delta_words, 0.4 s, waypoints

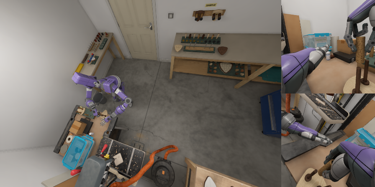R -947 1381 296, 0 100 0, 8 0 -100, 16, tips 15 32 124, 24 63 125, 6 64 126, -10 42 57. L -876 1454 228, -65 76 9, 54 37 76, 30, tips 56 -104 74, 27 -144 97, 4 -153 102, -18 -145 97. Base. Camera 1553, -20 90 38, 98 21 0

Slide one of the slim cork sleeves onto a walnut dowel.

R right 13 up 1 away 1 tipaway 0 close 15t501506498i499497499m500497499r500500501 L right 0 open 1t500500500i500501500m500500500r500499500
